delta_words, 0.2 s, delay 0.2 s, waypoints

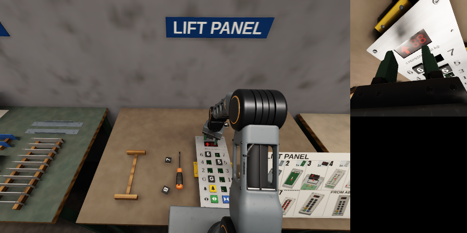R 193 677 489, 0 100 0, 87 0 -49, 46. Base. Camera 758, 0 72 70, 100 0 0

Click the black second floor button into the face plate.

R right 44 down 7 away 142 cw 57 B500500499
